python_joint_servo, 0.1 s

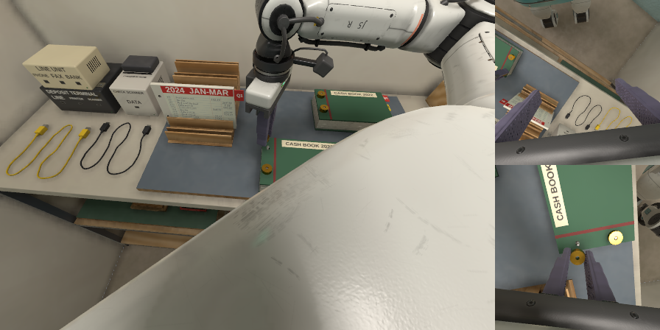R joints 87 67 -81 124 -87 95 -151, 369 -276 111, 0 1 -100, -48 88 0, 24. L joints 158 10 -121 71 -25 104 -130, 368 63 457, 0 0 -100, 0 100 0, 128. Torso joints 378. Base. Head -37 56. Camera 127 -42 475, 45 -33 -83, -60 -80 0
right.servo_j([1.521, 1.163, -1.418, 2.164, -1.525, 1.665, -2.643])
right.gripper.move(0.024)
left.servo_j([2.749, 0.172, -2.105, 1.231, -0.436, 1.820, -2.267])
left.gripper.move(0.128)
torso.move(0.378)
base.move(0.000, 0.000, 0.000)
head.move(-0.639, 0.978)

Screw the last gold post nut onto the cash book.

right.servo_j([1.509, 1.179, -1.422, 2.178, -1.535, 1.654, -2.645])
right.gripper.move(0.000)
